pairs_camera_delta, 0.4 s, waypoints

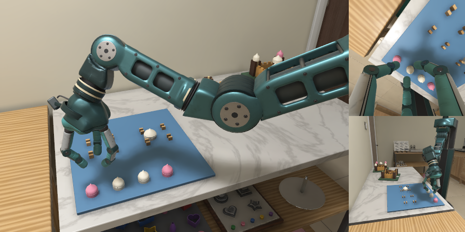R -180 94 658, 1 85 52, 83 -30 46, 38, tips 0 -27 153, 23 13 153, -24 14 153. Base. Camera 514, 0 -85 -52

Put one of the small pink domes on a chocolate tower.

position x=-10 y=+43 z=-11 rotation rx=-0.6 ry=-2.9 rz=-1.0 grip=-1 thumb thumb_x=+0 thumb_y=+0 thumb_z=+0 index index_x=+0 index_y=+0 index_z=+0 middle middle_x=+0 middle_y=+0 middle_z=-1 | base forward=+0 left=+0 turn_left=+0.0
